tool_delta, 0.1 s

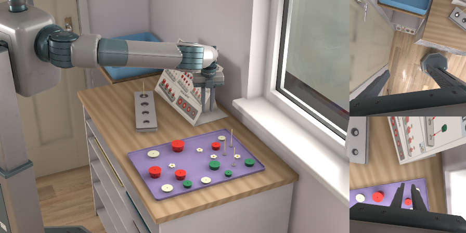R 130 1105 1972, 0 100 1, 100 0 9, 24. L -745 803 2424, 0 100 0, 73 0 -69, 128. Base. Camera 1238, -1 50 86, 100 1 0

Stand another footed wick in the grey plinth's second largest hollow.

R441543500500500500500 L500500500 B500500500
